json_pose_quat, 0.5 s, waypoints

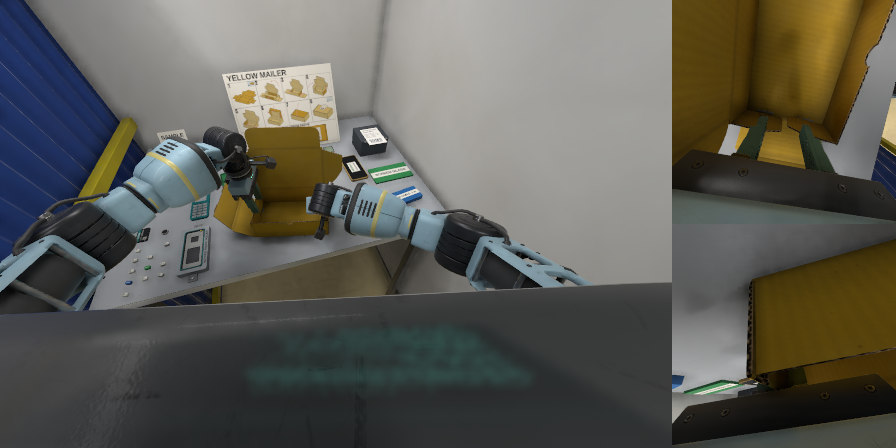R 576 0 878, 60 -1 -80, 2 100 0, 9. L 568 217 926, 3 -6 -100, -100 3 -4, 45. Base. Camera 80 -5 1436, 61 -3 -79, -5 -100 0
{"right": {"position": [0.576, 0.000, 0.878], "rotation": [0.314, 0.009, 0.949, -0.002], "gripper": 0.009}, "left": {"position": [0.568, 0.217, 0.926], "rotation": [0.010, 0.695, -0.718, 0.035], "gripper": 0.045}, "base": [0.000, 0.000, 0.000]}

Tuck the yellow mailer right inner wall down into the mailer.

{"right": {"position": [0.577, 0.002, 0.852], "rotation": [0.311, 0.012, 0.950, -0.001], "gripper": 0.008}, "left": {"position": [0.568, 0.218, 0.923], "rotation": [0.012, 0.694, -0.719, 0.035], "gripper": 0.046}}
